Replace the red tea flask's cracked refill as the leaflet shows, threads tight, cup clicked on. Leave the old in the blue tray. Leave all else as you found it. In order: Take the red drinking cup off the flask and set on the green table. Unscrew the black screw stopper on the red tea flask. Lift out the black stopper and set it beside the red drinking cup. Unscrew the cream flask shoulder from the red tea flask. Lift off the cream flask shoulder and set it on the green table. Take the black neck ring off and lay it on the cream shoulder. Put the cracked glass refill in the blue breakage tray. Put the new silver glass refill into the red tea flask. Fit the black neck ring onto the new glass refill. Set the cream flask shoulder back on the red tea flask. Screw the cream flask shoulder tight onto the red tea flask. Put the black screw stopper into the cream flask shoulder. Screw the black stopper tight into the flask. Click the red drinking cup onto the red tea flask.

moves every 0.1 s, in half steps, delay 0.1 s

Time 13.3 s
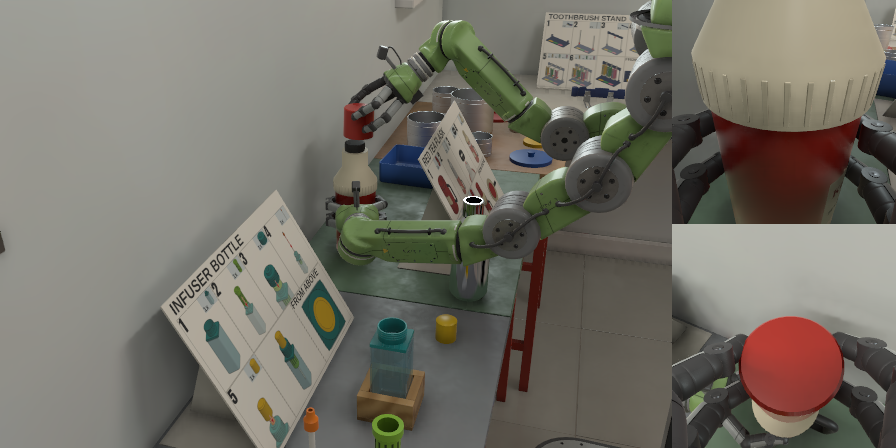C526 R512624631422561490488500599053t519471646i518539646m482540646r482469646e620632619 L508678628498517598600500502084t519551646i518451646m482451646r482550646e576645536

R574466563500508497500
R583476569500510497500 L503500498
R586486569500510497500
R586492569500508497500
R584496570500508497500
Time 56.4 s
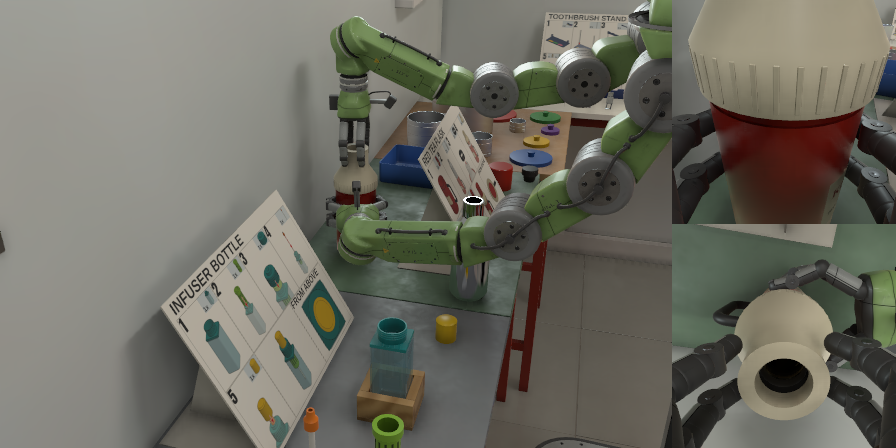C526 R508647630501600500475500403057t519463646i518536646m482536646r482463646e581609619 L508678628498518598600500502084t519551647i518451646m482451646r482550646e577646535

R504498499500616500500 Li502557479m502560480r502439480
R504498499500616500500 Li502557479m502561480r502439480
R503498500500618500500e503488500 Li502557479m502560480r502439480
R503498500500618500500 Li502557479m502560480r502439480
R504500499500616500500 Li502557479m502561480r502439480
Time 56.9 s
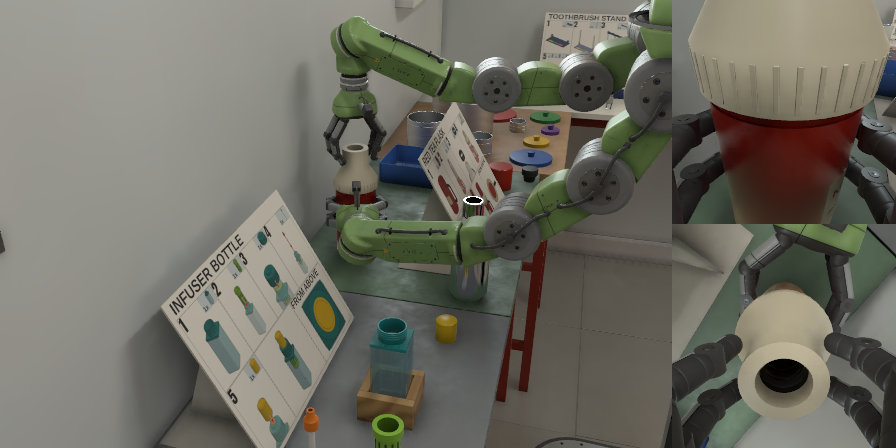C526 R509647630500600499403500476057t519463646i518536646m482536646r482463646e582606619 L508678628498518598600500502084t519551647i518451646m482451646r482550646e577645535

R504498499500616500500e503490500 Li502557479m502560480r502439480
R504498499500616500500 Li502557479m502560480r502439480
R502498499500616500500 Li502557479m502561480r502439480
R502498499501614502500 Li502557479m502560480r502439480
R502498499501594502500 Li502557479m502560480r502439480
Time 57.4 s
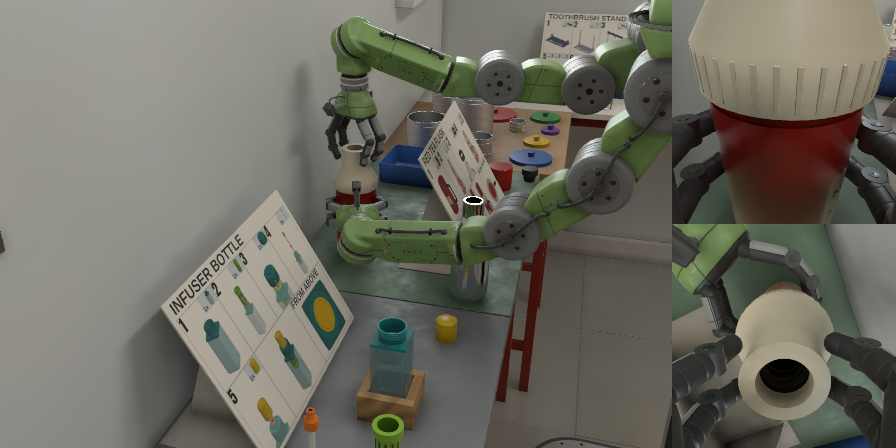C526 R509647630500600499433500574057t519463646i518536646m482536646r482463646e583602619 L508678628498518598600500502084t519551647i518451646m482451646r482550646e577645535

R504500499500566500500e502492499 Li502557479m502560480r502439480
R504498499500536500500 Li502557479m502561480r502439480
R503498500 Li502557479m502561480r502439480
Li502557479m502560480r502439480
Li502557479m502560480r502439480
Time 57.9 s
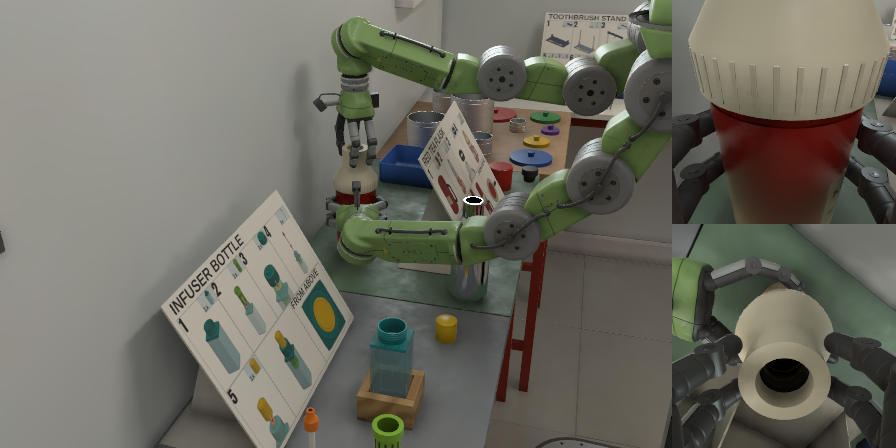C526 R509647630500600500469500595057t519463646i518536646m482536646r482463646e584600618 L508678628498518598600500502084t519551647i518451646m482451646r482550646e577645535

R504500499500500500500t500503500i500497500m500498500r500502500 Li502557479m502560480r502439480
R503500500500504500500t500508500i500492500m500492500r500508500 Li502557479m503561480r502439480
R503498500500506500500t500512500i500488500m500488500r500512500 Li502557479m503561480r503439480
R503498500t500507500i500493500m500493500r500508500 Li503557479m503561480r503439480
R504500499500500500500t500510498i500486497m500486497r500514497 Li503557479m503560480r503439480
R503500500500484500500t500524491i500466486m500466486r500533487 Li503557479m503560480r503439480
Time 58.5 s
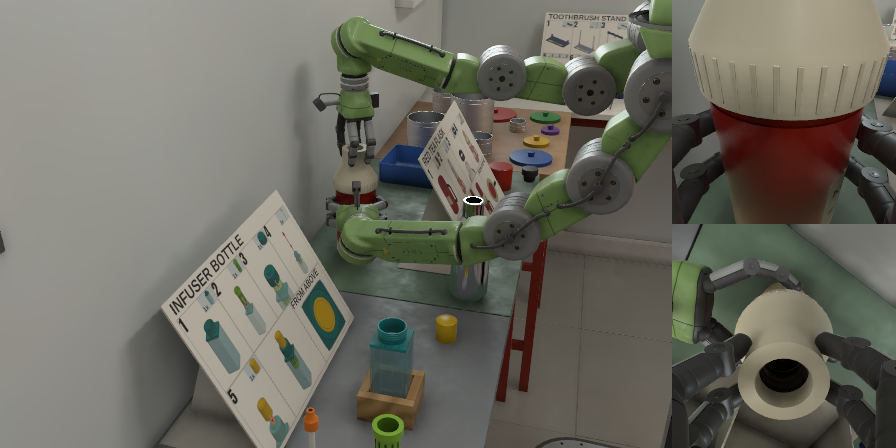C526 R509647630500600500471500596044t519470647i518530647m482530647r482470647e584600618 L508678628499518598600500501084t519551647i518451646m482451646r482550646e577645535

R503500500500462500500t500537481i500450471m500450471r500549472 Li503557479m503560480r503439480
R503498500500430500500i500450471r500549472 Li503557479m503561480r503439480
R503496500500406500500e492518503 Li503557479m503560480r503439480e496496501
R502496499500396500500t498534483m500452473 Li503557479m503560480r503439480
R502496499498392501500 Li503557479m503560480r503439480
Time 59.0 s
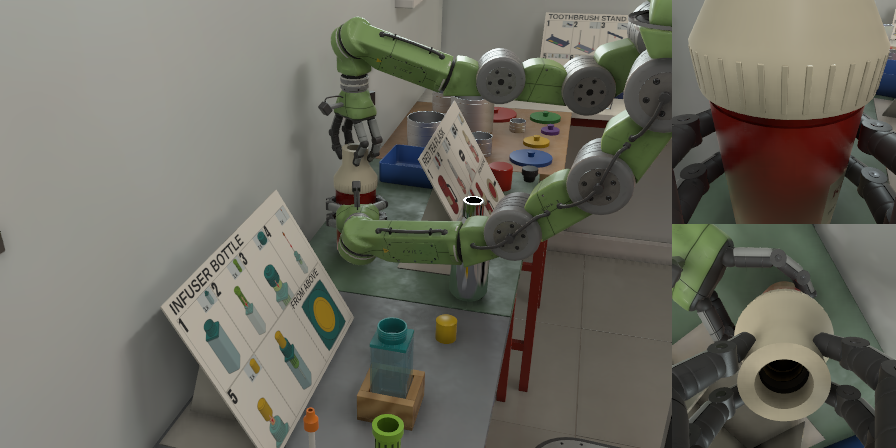C526 R509647630500600500431500573038t520474645i518528646m482527645r482473645e583602618 L508678628498518598600500502084t519551647i518451646m482451646r482550646e577645535

R504496499498390501500 Li503557479m503561480r503439480
R504496499500390500500 Li503557479m503561480r503439480
R503496500500390500500 Li503557479m503560480r503439480
R502496499500392500500 Li503557479m503560480r503439480
R504496499500392500500e491512501 Li503557479m503561480r503439480e494494502
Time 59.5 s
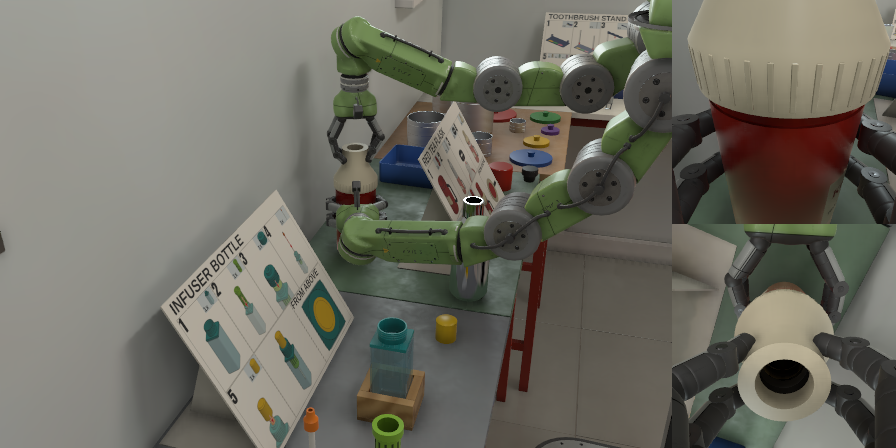C526 R508647630500600500402500481038t520473645i518528646m482527645r482473645e582606619 L508678628498518598600500502084t519551647i518451646m482451646r482550646e577645535

R504496499500390500500 Li503557479m503561480r503439480
R504496499500390500500 Li503557479m503560480r503439480
R504496499500392500500 Li503557479m503560480r503439480
R503496498500392500500 Lt499456491i503557479m503560480r503439479
R504494499502390499500 Li503557479m503560480r503439480
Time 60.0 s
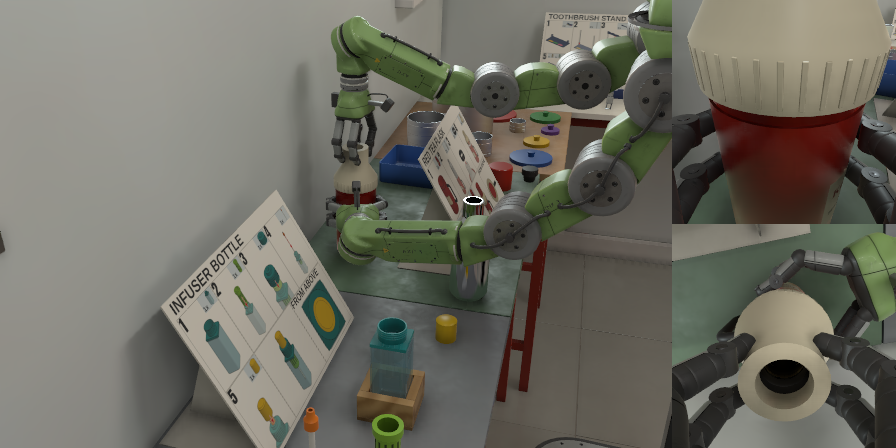C526 R508647630500600500463500407038t520473645i518528646m482527645r482473645e581609619 L508678628498518598600500502084t519551647i518451646m482451646r482550646e577645535

R504494499500390500500 Li503557479m503561480r503439480
R504494499500390500500 Li503557479m503561480r503439480
R504492499500392500500 Li503557479m503561480r503439480
R504492499500392500500 Li503557479m503560480r503439480
R504490499500392500500 Li503557479m503560480r503439480
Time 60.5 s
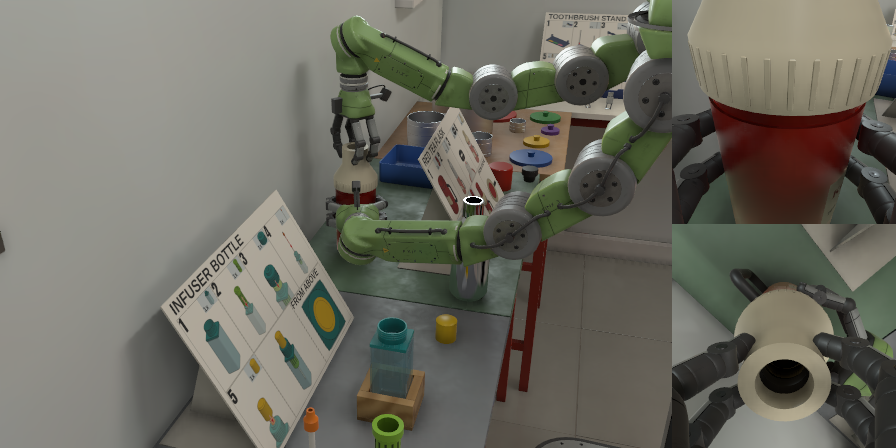C526 R508647630501600500559500420038t520473645i518528646m482527645r482473645e580610619 L508678628499518598600500502084t518551646i518451646m482451646r482550646e577645535

R504490499501396502500 Li503557479m503561480r503439480
R504490499501418502500 Li503557479m503561480r503439480
R506498498500444500500 Li503557479m503561480r503439480
R504498499500472500500 Li502557479m503561480r503439480
Li502557479m502561480r502439480
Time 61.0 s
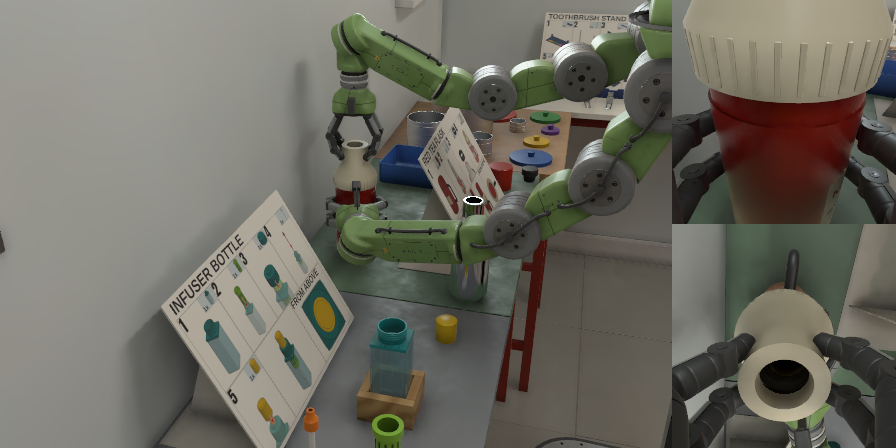C526 R508645630500600500599500487038t520473645i518528646m482527645r482473645e580610619 L508678628498518598600500502084t518551646i518451646m482451646r482550646e577645535

Li502557479m502561480r502439480
Li502557479m502561480r502439480
Li502557479m502561480r502439480
R504498499500500500500 Li502557479m502561480r502439480
R504494499 Li502557479m502561480r502439480
R504488499 Li502557479m502561480r502439480
R504472499 Li502557479m502561480r502439480
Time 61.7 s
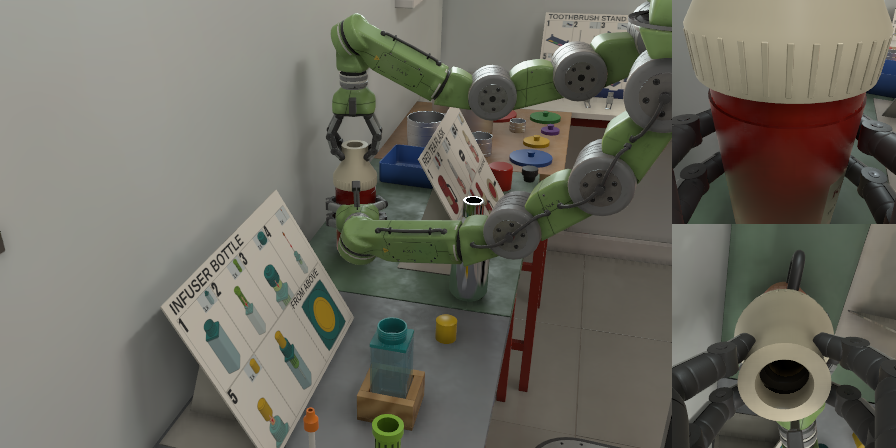C526 R508645630500600500600500491038t520473645i518528646m482528645r482473645e580610619 L508678628499518598600500502084t518551646i518451646m482451646r482550646e577645535

R506452498 Li502557479m502561480r502439480
R507432500500506500500 Li502557479m502561480r502439480
R508420501500518500500 Li502557479m502561480r502439480
R507414507500540500500e503404505 Li502557479m502561480r502439480e494498502
R509420516500568500500e510396507 Li502557479m502561480r502439480e496500501
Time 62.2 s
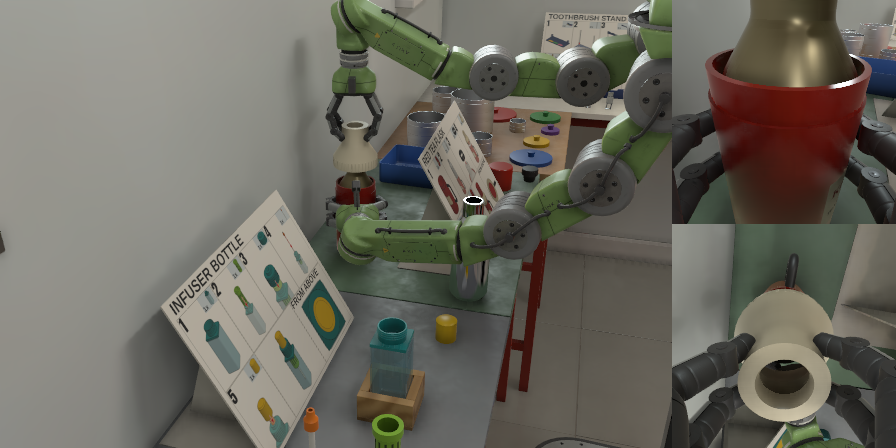C526 R509632630500600500599500485038t519473645i518528646m482527645r482473645e580597619 L508678628499518598600500501084t518551646i518451646m482451646r482550646e577645535

R515434528500590500500 Li502557479m502561480r502439480
R521454539500602500500 Li502557479m502561480r502439480
R525472549500606500500e513466525 Li502557479m502561480r502439480
R528490556500610500500t498534484i501451471m501452473r501548473e511494529 Li502557479m502561480r502439480
R527506559500610500500i501451471m501452473r501547473e512506531 Li502557479m502561480r502439480
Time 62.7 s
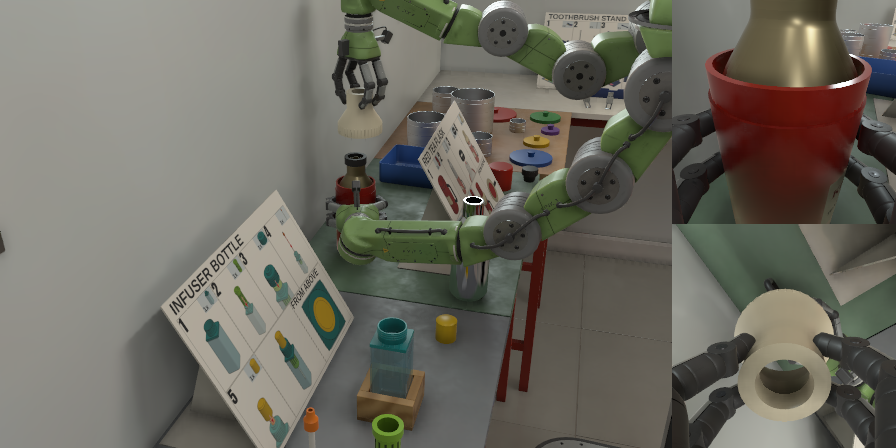C526 R512617638500600500557500418038t519473645i518528646m482527645r482473645e584578623 L508678628499518598600500501084t518551646i518451646m482451646r482550646e577645535

R528518556499610498500i501451471m501452473r501547473e512516531 Li502557479m502561480r502439480
R528526554499610498500i501451472m501452473r501547473e511526529 Li502557479m502561480r502439480e497500502
R526534550502610499500i501451472m501452473r501547473e511530526 Li502557479m502561480r502439480
R525540549502610499500i501451471m501452473r501547473e512532524 Li502557479m502561480r502439480e497496502
R522544545500610500500i501451471m501452473r501547473e513530522 Li502557479m502561480r502439480
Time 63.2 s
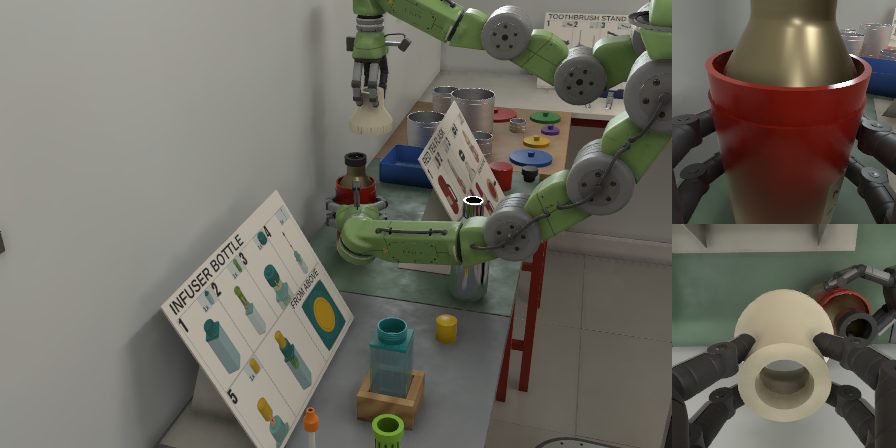C526 R519622654501600500460500408038t519473645i518528645m482528645r482473645e589583630 L508678628499518598600500502084t518551646i518451646m482451646r482550646e577646535

R520548542500610500500i501451471m501452473r501547473e512536521 Li502557479m502561480r502439480e497494502
R519552538500610500500i501451471m501452473r501547473e511534519 Li502557479m502561480r502439480
R519554533500610500500t499534484i501451471m501452473r501547473e512538516 Li502557479m502561480r502439480e494494502
R518554532503610500500i501451471m501452473r501547473e510536515 Li502557479m502561480r502439480
R517558527502610499500i501451471m501452473r501547473e511532512 Li502557479m502561480r502439480
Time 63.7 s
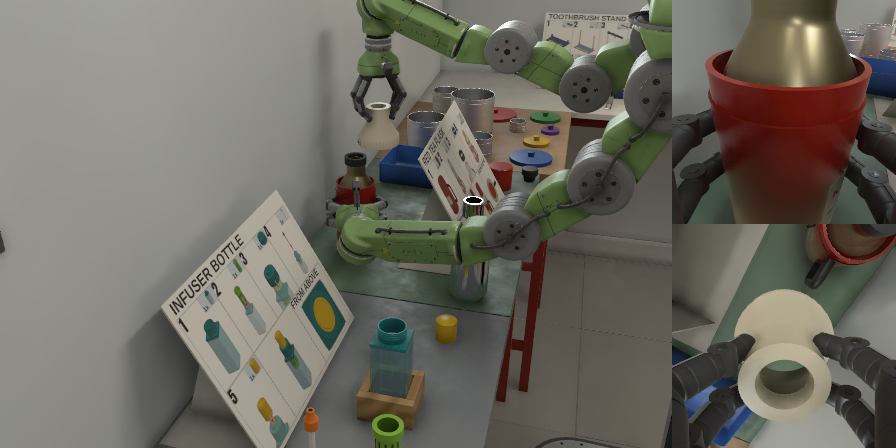C526 R523636665500600499401500486038t519473645i518528645m482528645r482473645e592592635 L508678628499518598600500501084t518551646i518451646m482451646r482550646e577645535

R515560524500610500500i501451471m501452473r501547473e508538511 Li502557479m502561480r502439480e497496502
R511562519501610502500i501451471m501452473r501547473e509536506 Li502557479m502561480r502439480
R508562511501610502500i501451471m501452473r502547473e508528504 Li502557479m502561480r502439480
R507564507500610500500i501451471m502452473r502547473e504536502 Li502557479m502561480r502439480e495494503
R505566504500610500500i502451471m502452473r502547473e501536502 Li502557479m502561480r502439480
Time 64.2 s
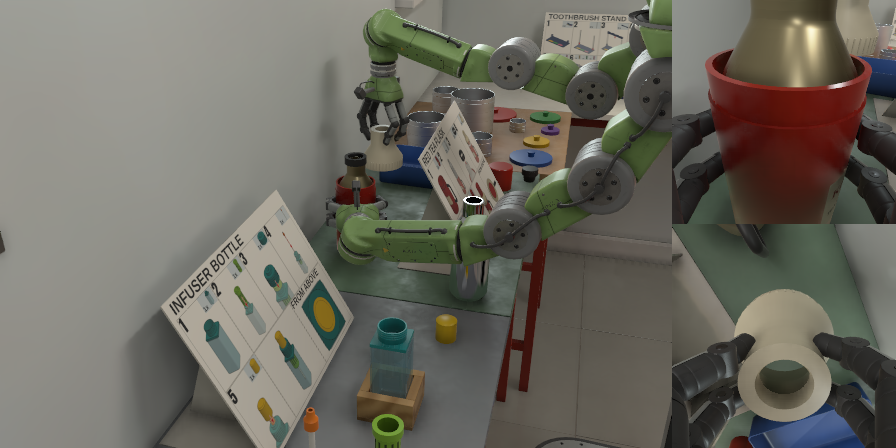C526 R526652671500600500436500577038t519473645i518528645m482528645r482473645e595601637 L508678628499518598600500501084t518551646i518451646m482451646r482550646e577645535

R503566500501610502500i502451471m502452473r502547473e502528499 Li502557479m502561480r502439480
R502566499501610502500i502451471m502452473r502547473e500530497 Li502557479m502561480r502439480e497502502
R500566497501608502500i502451471m502452473r502547473e499530498 Li502557479m502561480r502439480
R502566496500606500500i502451471m502452473r502547473e497524500 Li502557479m502561480r502439480
R503560498500590500500i502451471m502452473r502547473e497518500 Li502557479m502561480r502439480
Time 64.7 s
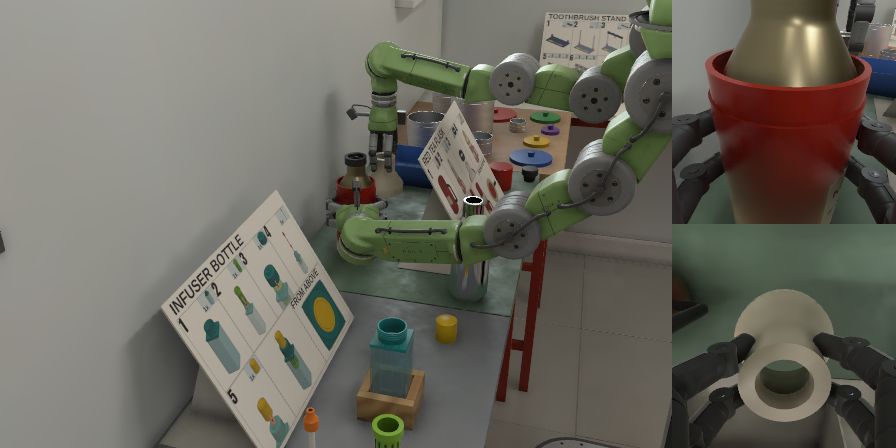C526 R527671672500600500531500595038t519473645i518528645m482528645r482473645e596609637 L508678628499518598600500502084t518551646i518451646m482451646r482550646e577645535

R503556498501566502500i502451471m502452473r502547473 Li502557479m502561480r502439480
R502548499503540500500i502451471m502452473r502547473 Li502557479m502561480r502439480
R502536499500518500500i502451471m502452473r502547473 Li502557479m502561480r502439480
R502524499500504500500i502451471m502452473r502547473 Li502557479m502561480r502439480
R503514498i502451471m502452473r502547473 Li501557479m501561480r501439480
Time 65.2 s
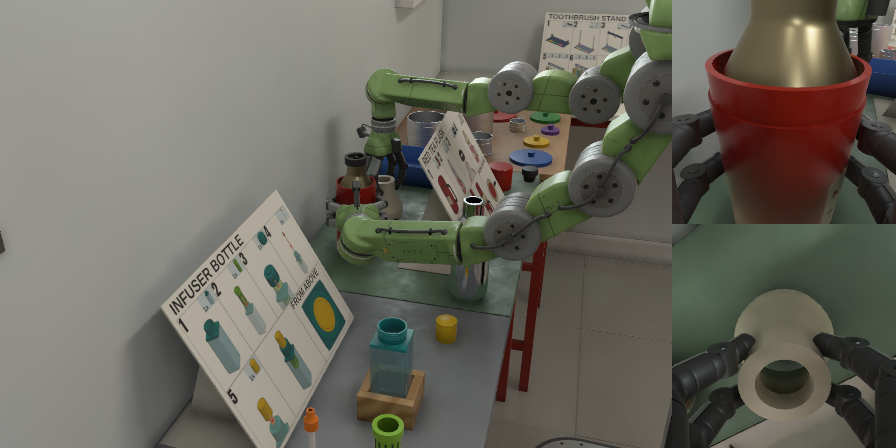C526 R527685672500600500575500566038t519473645i518528645m482528645r482473645e596613637 L508678628499518598600500501084t518551646i518451646m482451646r482550646e577646535

R502504499i502451471m502452473r502547473 Li501557479m501561480r501439480
Ri502451471m502452473r502547473 Li501557479m501561480r501439480
Ri502451471m502452473r502547473 Li501557479m501561480r501439480
Ri502451471m502452473r502547473 Li501557479m501561480r501439480
Ri502451471m502452473r502547473 Li501557479m501561480r501439480
Rt499518494i501472490m501473490r501527490 Li501557479m501561480r501439480
R503498498500494500500t500501500i500499500m500499500r500501500 Li501557479m501561480r501439480
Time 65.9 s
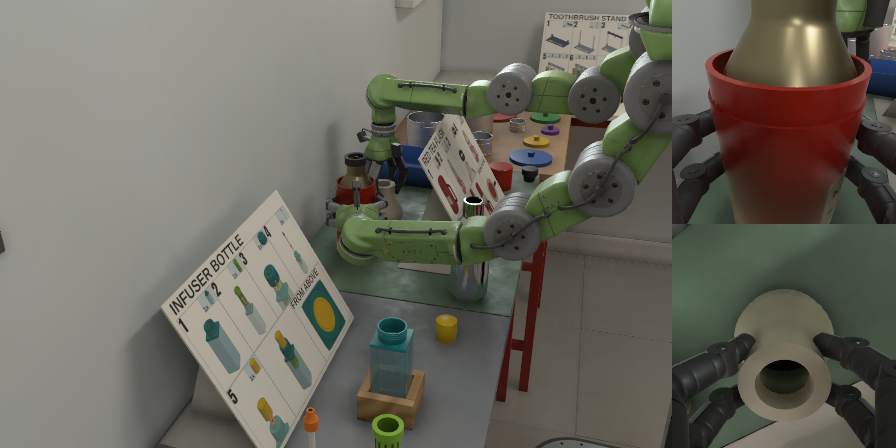C526 R527687672500600500575500566038t519473645i518528645m482528645r482473645e596614637 L508678628499518598600500501084t518551646i518451646m482451646r482550646e577645535

R503496498t500499500i500501500m500501500r500499500 Li501557479m501561480r501439480
Rt500499500i500501500m500501500r500499500 Li501557479m501561480r501439480
Rt500499500i500501500m500501500r500499500 Li501557479m501561480r501439480
Rt500498500i500501500m500501500r500498500 Li501557479m501561480r501439480
R502492499t499492500i500507500m500507500r500492500 Li501557479m501561480r501439480
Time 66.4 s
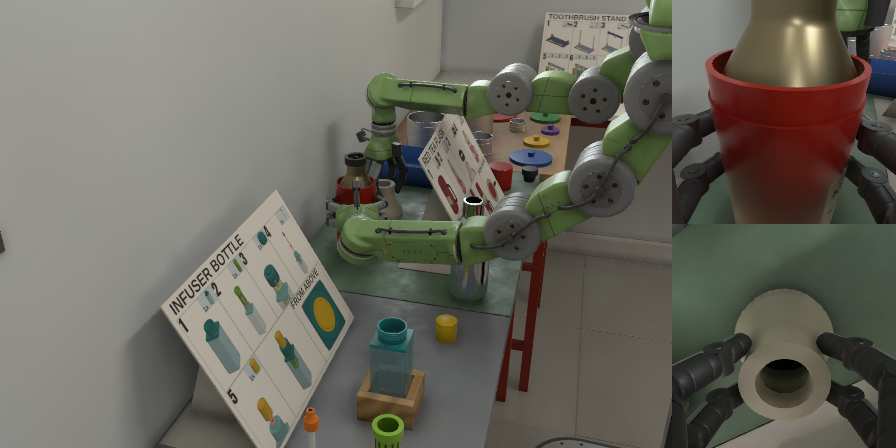C526 R527687672500600500574500568045t519470646i518531646m482531646r482470646e596614637 L508678628499518598600500501084t518551646i518451646m482451646r482550646e577645535

R502482499t499491500i500509500m500509500r500491500 Li501557479m501561480r501439480
R503464498500498500500t499494501i500506501m500506501r500493501 Li501557479m501561480r501439480
R502444496500496500500r500498501 Li501557479m501561480r501439480
R500426493500494500500e499472498
R499410488500490500500e498478497
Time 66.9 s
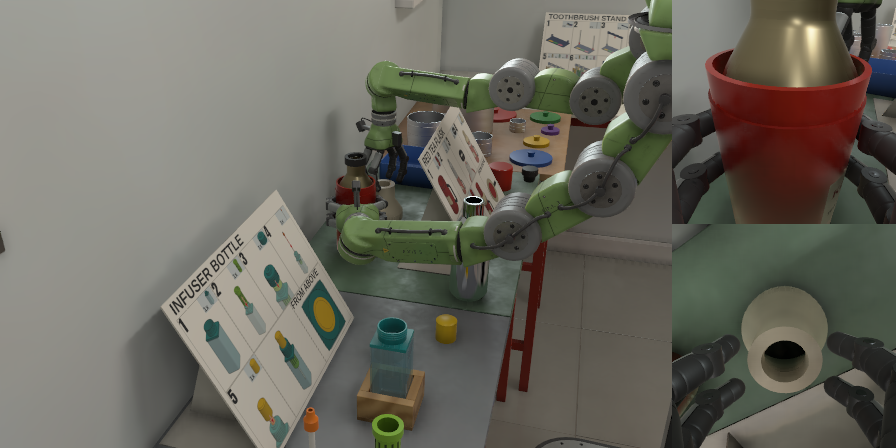C526 R527678671500600500572500569061t518462647i518539647m482538647r482462647e596611637 L508678628499518598600500501084t518551646i518451646m482451646r482550646e577645535

R498402480500484500500e497470492
R495400469500480500500e489460491
R490404455499480498500 Le497498502
R485410444499480498500
R478416435499480498500e479452473
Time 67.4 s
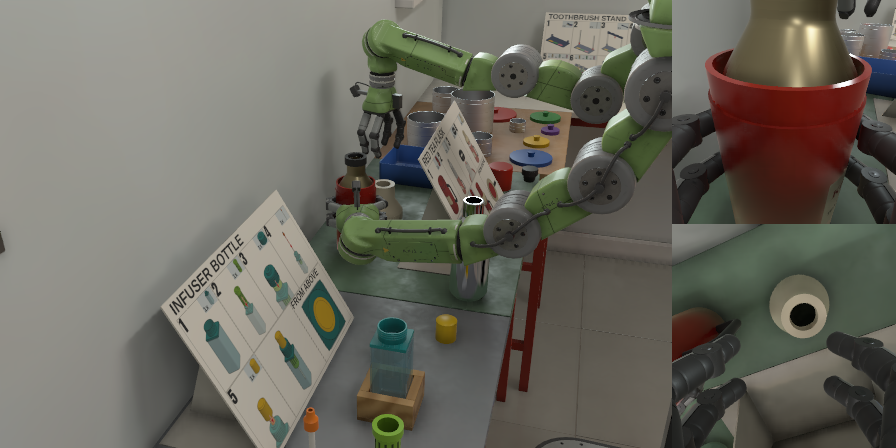C526 R525653663499600501561500579061t518462647i518538647m482538647r482462647e596603634 L508678628499518598600500502084t518551646i518451646m482451646r482550646e577644536

R474424425499478498500e475458471
R469438419499478498500
R464448415500480500500
R462468415500482500500
R461492417500486500500
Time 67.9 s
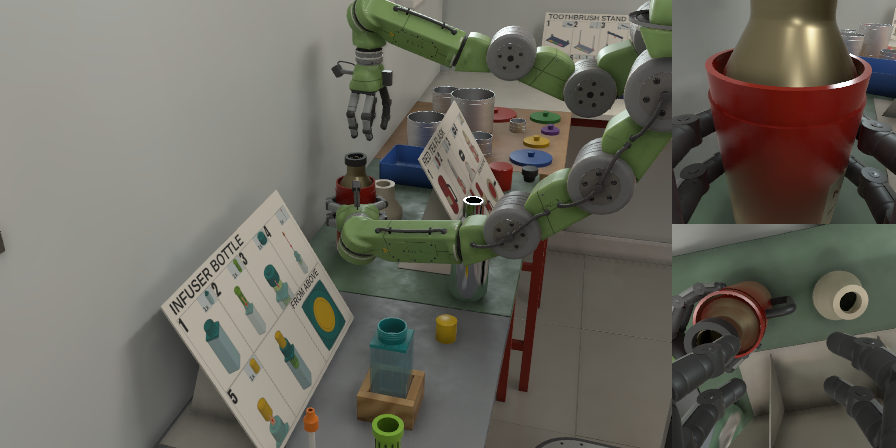C526 R516636643500600501544500590061t518462647i518538647m482538647r482462647e590592625 L508678628499518598600500501084t518551646i518451646m482451646r482550646e577645535

R466518431498490501500e469504470
R475538454e479524481 Le498502501
R488546476e487532489 Le497498502
R497544492e495530496 Le494492502
R504536499500500500500e497524500
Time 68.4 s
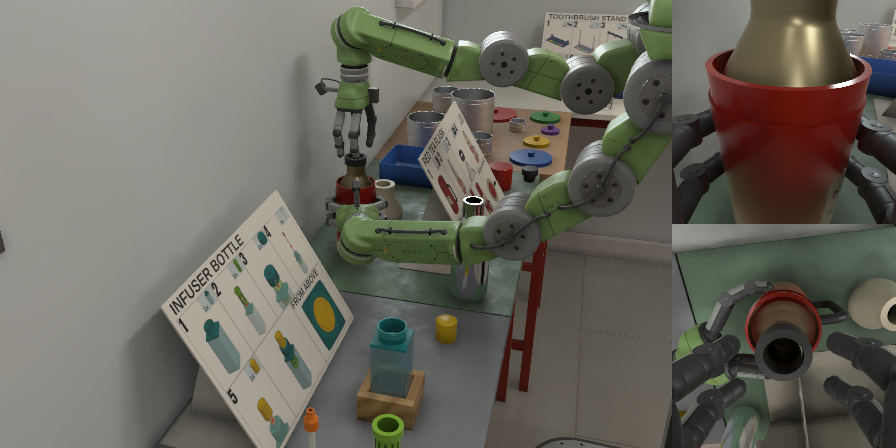C526 R508643630500600500539500592061t518462647i518538647m482538647r482462647e584593618 L508678628499518598600500502084t518551646i518451646m482451646r482550646e577645535

R503522500
R503512500
hold
hold
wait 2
R504498499500496500500t500503500i500497500m500497500r500503500
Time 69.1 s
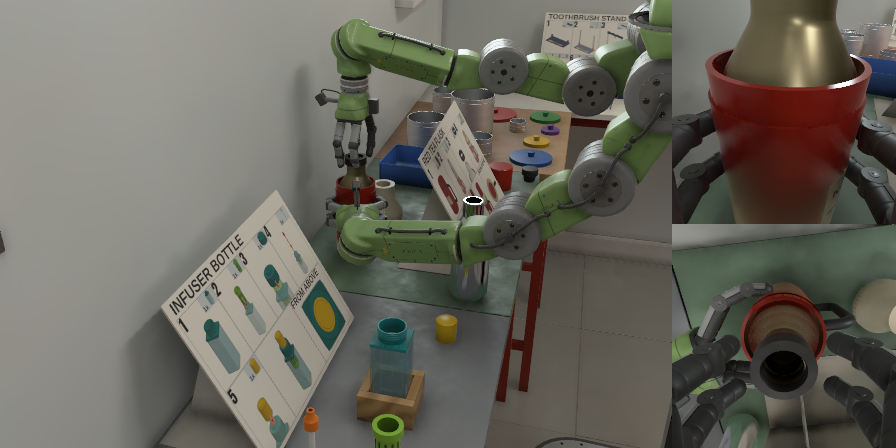C526 R508648630500600500539500592061t518462647i518538647m482538647r482462647e584597618 L508678628499518598600500502084t518551646i518451646m482451646r482550646e577645535

R504498499500494500500t500509500i500492500m500492500r500509500
R504498499500494500500t500512500i500488500m500488500r500512500
Rt500512500i500488500m500488500r500512500
Ri500488500m500488500r500511500
Rt500506498i500492498m500493498r500507498
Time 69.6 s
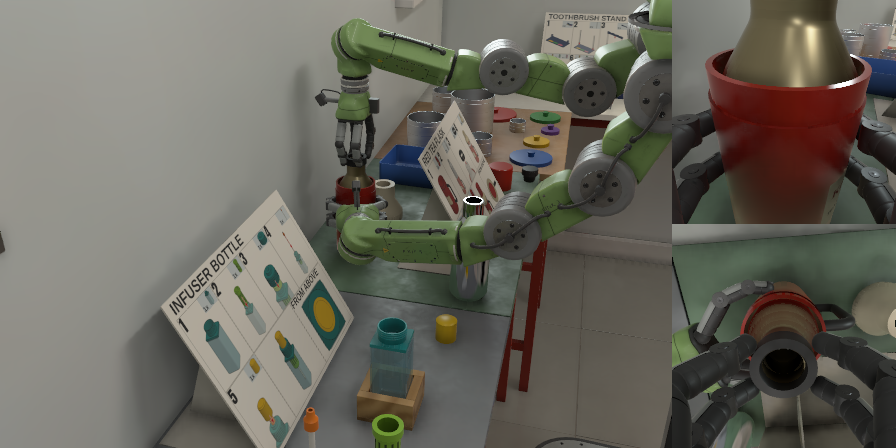C526 R509648630500600500536500593036t518475647i518526647m482526647r482474647e585597618 L508678628499518598600500502084t518551646i518451646m482451646r482550646e577645535

Rt500511496i500485495m500485495r500516495
Rt500517494i500477491m500477491r500524490
Rt500517494i500476491m500477491r500525490
Ri500477491r500523491
hold
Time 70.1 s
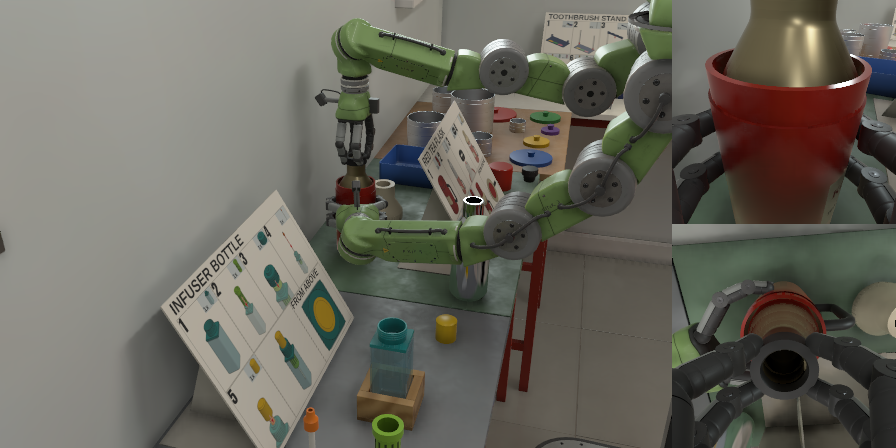C526 R509648630500600500536500593028t519479646i518523646m482522646r482478646e585597618 L508678628499518598600500501084t518551646i518451646m482451646r482550646e577645535

hold
hold
R504492499
R503484500
R509470509
R517458520
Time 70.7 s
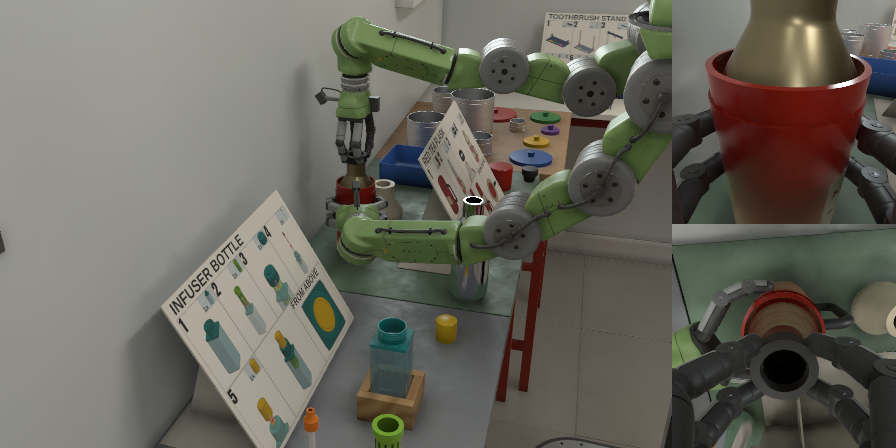C526 R509646630500600500535500593028t519479646i518523646m482522646r482478646e585596618 L508678628499518598600500501084t518551646i518451646m482451646r482550646e577645535

R530462542
R540474567
R546502583e523520540 Le496496501
R545526588e523536543
R541546586e519544541 Le497498502
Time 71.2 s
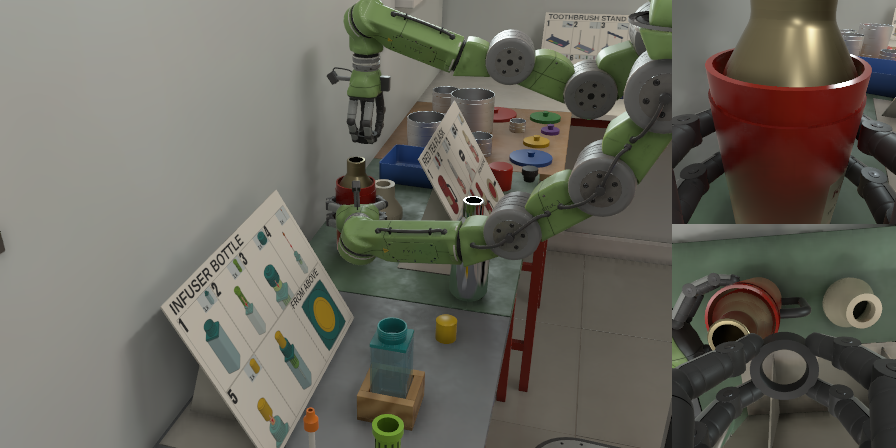C526 R516640643499600500536500593028t519479646i518523646m482522646r482478646e590594624 L508678628499518598600500501084t518551646i518451646m482451646r482550646e577645535

R535558581
R529570572
R525578566
R519584555
R514588544
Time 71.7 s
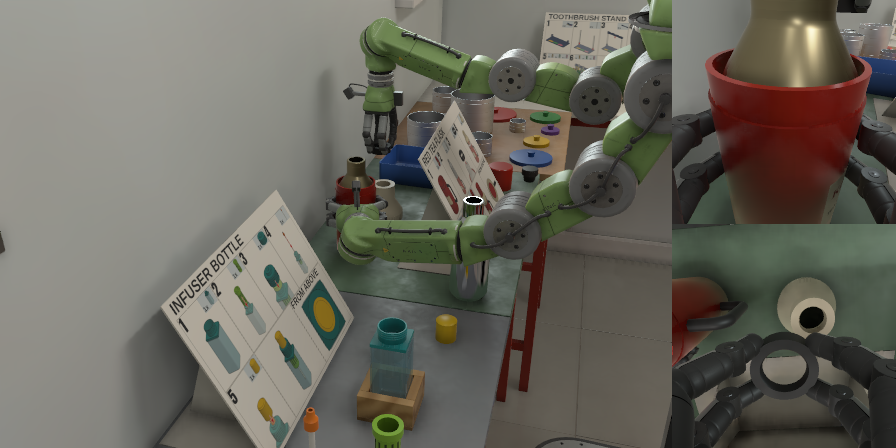C526 R525656664500600500536500593028t519479646i518523646m482522646r482478646e595607634 L508678628499518598600500501084t518551646i518451646m482451646r482550646e577645535

R509580530
R507568517
R503550505
R502534499
R500518497
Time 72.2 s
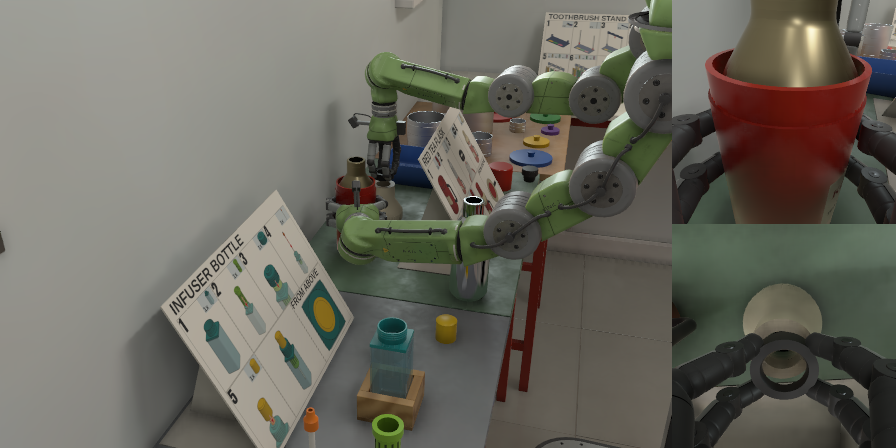C526 R527676672500600500536500593028t519479646i518523646m482522646r482478646e596616638 L508678628499518598600500501084t518551646i518451646m482451646r482550646e577645535

R502510499
hold
hold
hold
R503498498500496500500t500508498i500488497m500489497r500512497
R503496498500494500500t500501500i500499500m500499500r500501500
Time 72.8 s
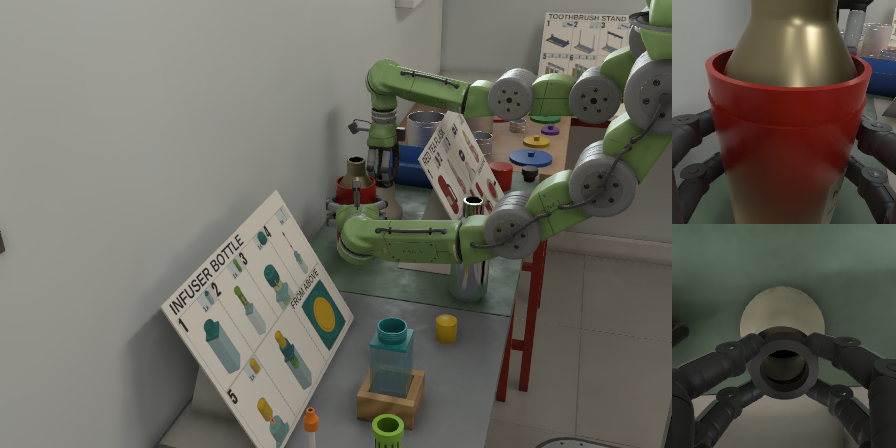C526 R527679672500600500536500593028t519479646i518523646m482522646r482478646e596617637 L508678628499518598600500501084t518551646i518451646m482451646r482550646e577645535

Rt500499500i500501500m500501500r500499500
R502498499500498500500t500499500i500501500m500501500r500499500
Rt500498499i500501499m500501499r500499499
R502496499t500498500i500502500m500502500r500498500
R502488499t499490500i500509500m500509500r500491500
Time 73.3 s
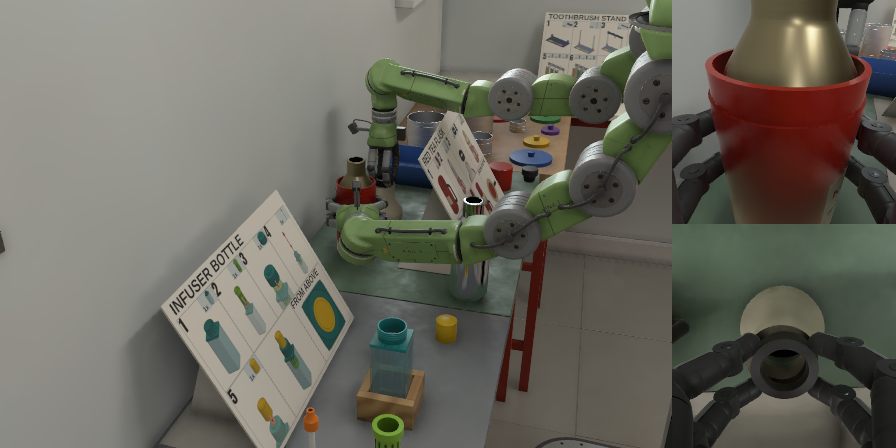C526 R527679672500600500533500595033t519476646i518525646m482525646r482475646e596617637 L508678628499518598600500501084t518551646i518451646m482451646r482550646e577645535

R502474496t499485500i500516500m500517500r500484500
R503450493i500513500m500514500r500487500e500486497
R502430486500498503500t500493500i500507500m500508500e505484494
R504416470499492516500e521496485 Le497498502
R506412457498486528500e544514476
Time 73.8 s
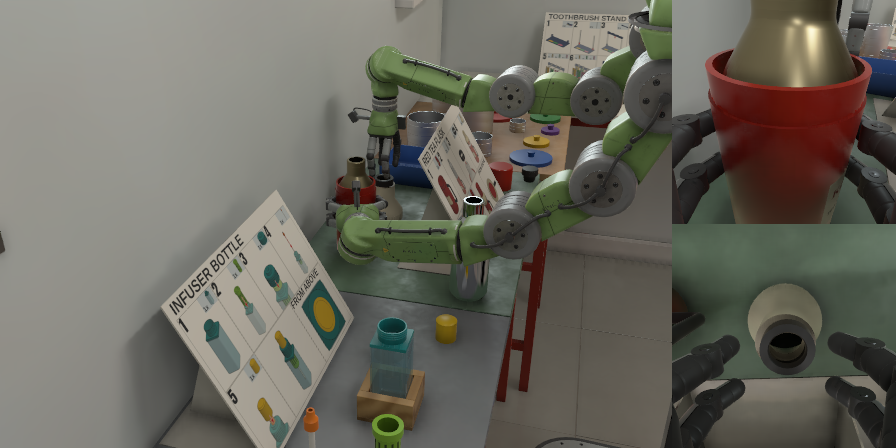C526 R527669671499600500532500595063t518461646i518540646m482540646r482461646e597615637 L508678628499518598600500501084t518551646i518451646m482451646r482550646e577645535

R507418441499478547500e572544466
R505424431499470564500e588570462 Le495494503
R504436419503464574500e552546480 Le497504502
R498442414508466577500
R489456408510472574500
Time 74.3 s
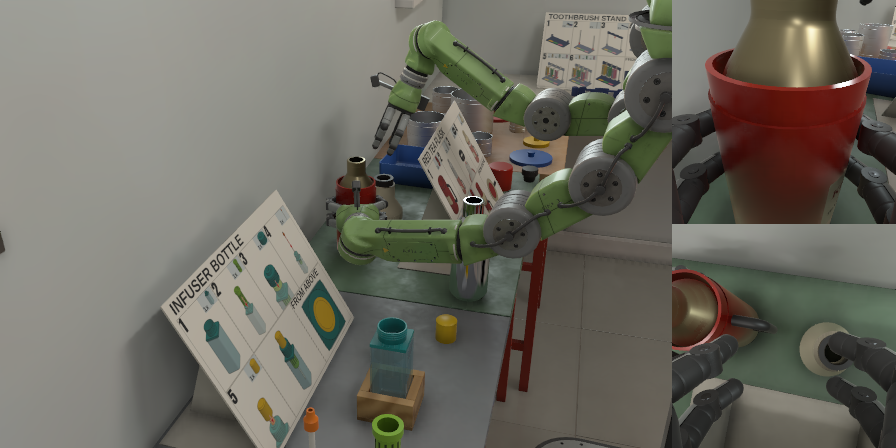C526 R526648655455589495507509599064t518460646i518540646m482540646r482460646e616627627 L508678628499518598600500501084t518551646i518451646m482451646r482550646e577645536

R479468407510480559500
R464488418505488535500
R455508436503494518500
R449522460
R452530477
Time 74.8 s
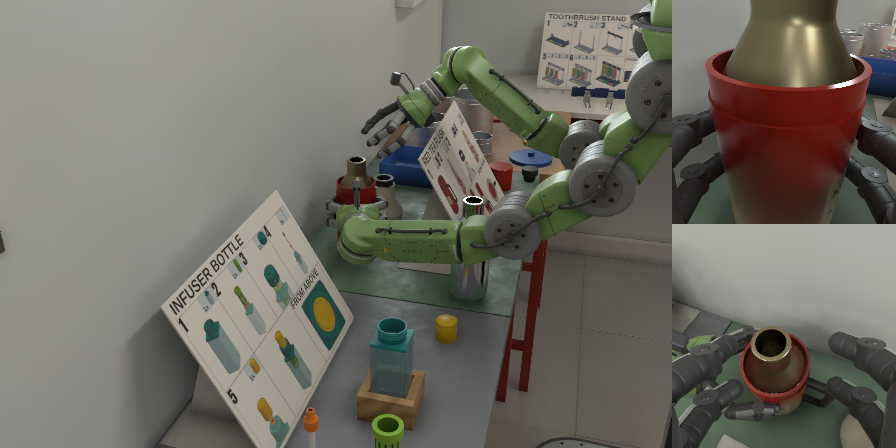C526 R518641633422562492489500599064t518460646i518540646m482540646r482460646e630641617 L508678628499518598600500501084t518551646i518451646m482451646r482550646e577645536

R461530491
R470526496
R480518497501500502500
R489510498
hold
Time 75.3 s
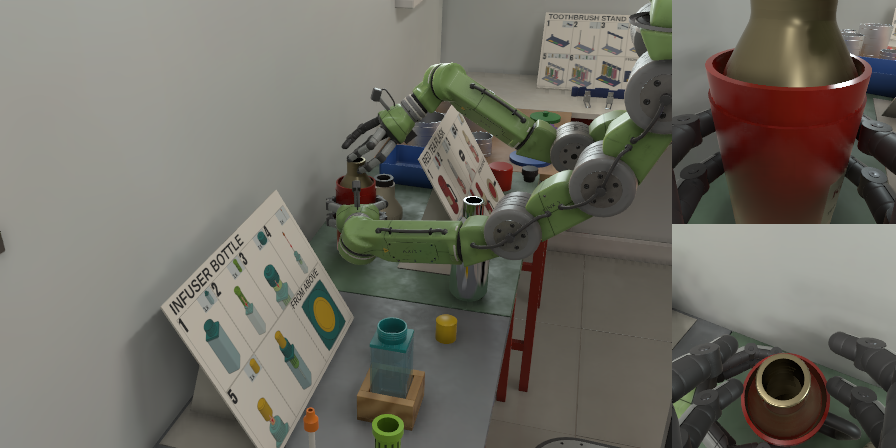C526 R508648630422562491489500599064t518460646i518540646m482540646r482460646e625641616 L508678628499518598600500501084t518551646i518451646m482451646r482550646e577645535

R500500500
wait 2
R502496499t500505500i500494500m500494500r500506500
Rt500511500i500489500m500489500r500511500 Lt501456492i499557479m499561480r499440480
Rt500512500i500488500m500488500r500512500e492510503 Li499557479m499561480r499440480e497496502
Rt500512500i500488500m500488500r500512500 Li499557479m499561480r499440480
